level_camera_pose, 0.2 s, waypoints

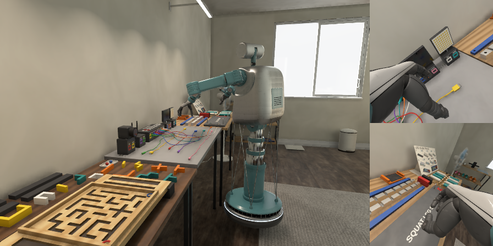R 347 248 2415, -42 90 4, 9 0 100, 9, tips 18 30 106, 18 64 108, 6 43 74. L 9 297 2053, 6 99 13, 96 -2 -29, 90, tips 16 5 124, 21 -98 125, 4 -103 125. Base. Camera 436, 0 18 98, 100 0 0
R587562854458590504509500600009t500500500i500500500m500500500 L502574763506599513596498471090t500500500i500500500m500500500 B500500500

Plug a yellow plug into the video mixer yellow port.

Rm500500499 L501579764506599513596498471066t499486500i500513500m500512500
